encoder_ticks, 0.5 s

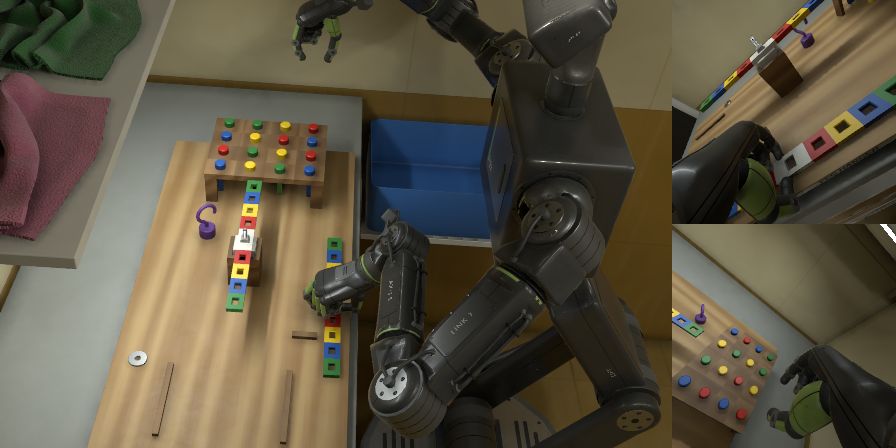R joints 50 71 -16 121 73 -98 35, 420 -354 279, 0 0 -100, 100 0 0, 21, tips 15 21 125, 15 72 125, 6 43 74, -10 40 66, -21 39 59. L joints 50 36 -87 133 14 -97 88, 356 80 10, 3 0 -100, -100 1 -3, 13, tips 17 -26 106, 17 -65 108, 6 -44 70, -10 -40 62, -21 -40 56. Torso joints 434. Base. Camera 388 1103 1161, -2 -74 -67, -100 -3 6
2618,2857,1868,3425,2881,936,2442,21,15,21,125,15,72,125,6,43,74,-10,40,66,-21,39,59,2622,2457,1063,3558,2204,943,3055,13,17,-26,106,17,-65,108,6,-44,70,-10,-40,62,-21,-40,56,434,0,0,2048

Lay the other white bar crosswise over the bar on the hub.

2618,2858,1869,3426,2881,936,2443,21,15,21,124,15,72,125,6,43,75,-10,40,67,-20,39,60,2658,2451,1118,3605,2273,879,3038,0,18,-35,103,20,-53,103,6,-44,65,-10,-41,58,-21,-40,52,433,0,0,2048
